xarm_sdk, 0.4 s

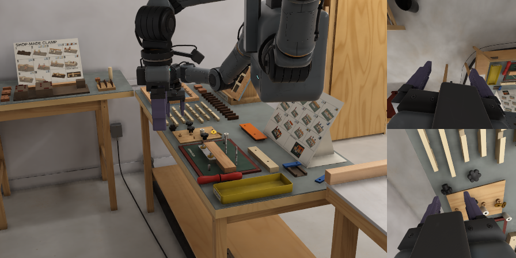R 363 -748 90, 0 0 -100, -98 -17 0, 59. L 371 466 512, 0 0 -100, 0 -100 0, 94. Base. Camera 314 1497 883, -2 -93 -36, -100 3 -2
right.set_servo_cartesian([363.1, -748.1, 89.6, 179.8, 0.1, -80.0])
right.set_gripper_position(529)
left.set_servo_cartesian([370.7, 465.9, 512.1, -180.0, 0.0, 0.0])
left.set_gripper_position(850)
base.move(0.0, 0.0, 0.0)

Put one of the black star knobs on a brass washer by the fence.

right.set_servo_cartesian([323.0, -771.2, 71.6, 180.1, -0.2, -97.4])
left.set_servo_cartesian([370.8, 465.9, 512.1, -180.0, 0.0, 0.0])
base.move(-0.1, 0.0, 0.0)
